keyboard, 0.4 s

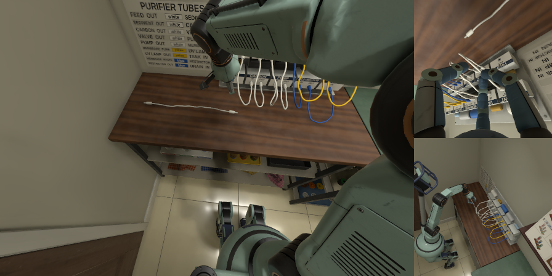R 85 357 455, 28 85 44, -21 -39 90, 18, tips 0 -38 146, 5 1 144, -7 4 146. Base. Head 6 60. Camera 565, 0 87 50, 100 0 0

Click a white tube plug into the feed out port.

> a24 f75 w19 k15 e12 j3 x3
